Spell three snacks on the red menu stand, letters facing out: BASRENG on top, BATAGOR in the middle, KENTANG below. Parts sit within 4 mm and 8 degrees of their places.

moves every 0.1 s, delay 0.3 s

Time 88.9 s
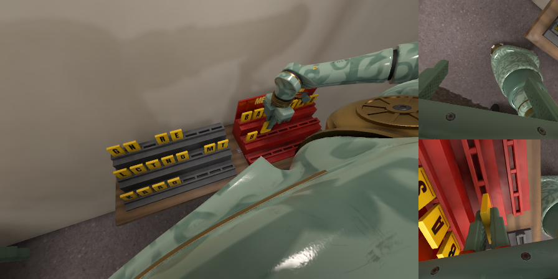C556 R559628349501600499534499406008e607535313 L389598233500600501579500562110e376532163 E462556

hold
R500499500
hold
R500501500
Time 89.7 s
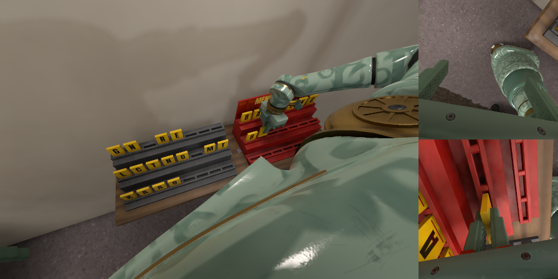C556 R558635350502600500533499406008e605537316 L389598233500600501579500562110e376532163 E462556

R500507499
R500504500
R500502500
hold
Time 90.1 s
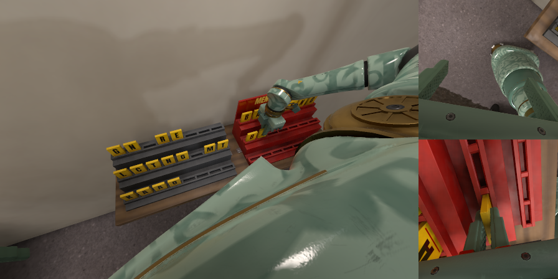C556 R558640350502600500533499406008e604538317 L389598233500600501579500562110e376532163 E462556

hold
R500500500
hold
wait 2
R500500500500500500515
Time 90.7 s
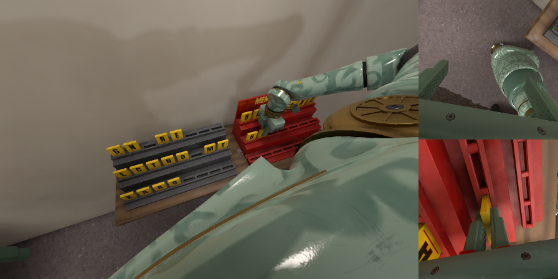C556 R558640350502600500533499406008e604539317 L389598233500600501579500562110e376532163 E462556

hold
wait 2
R500498500
R500491500
R500482499
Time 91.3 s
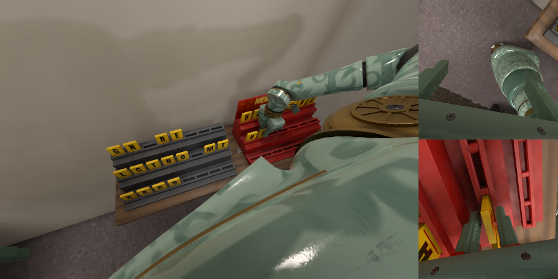C556 R558640350502600500533499406023e603539317 L389598233500600501579500562110e376532163 E462556

R499472499
R495467498
R483470494
R471478490
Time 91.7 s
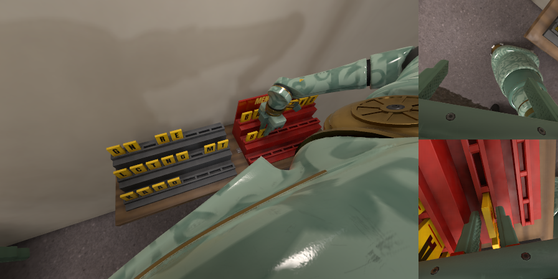C556 R558634350502600500533499406023e606536315 L389598233500600501579500562110e376532163 E462556

R460487487500499500500
R454494485
R452498484
R452500484500500501500
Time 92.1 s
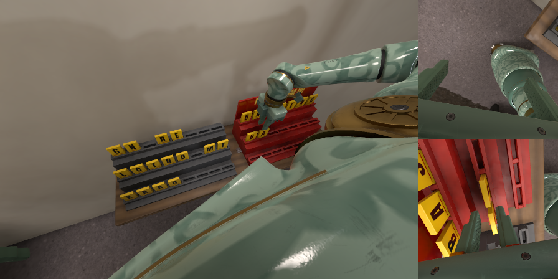C556 R549623347502600500533500406023e604536317 L389598233500600501579500562110e376532163 E462556

R453501484
R455504484e466517524
R462513486
R471522490
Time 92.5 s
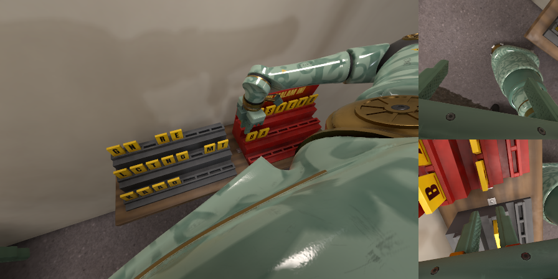C556 R527622340501600501533500406023e593545327 L389598233500600501579500562110e376532163 E462556

R484530494
R495532498
R500526500500500501500
R501517500
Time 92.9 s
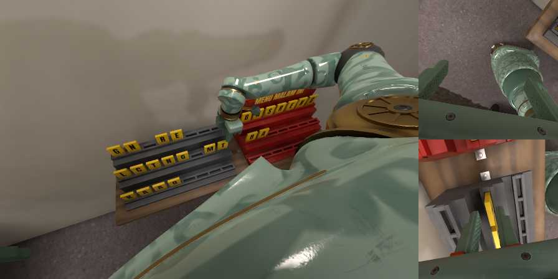C556 R512629335501600501534500406023e580553334 L389598233500600501579500562110e376532163 E462556

R501508500
hold
R500500500
hold
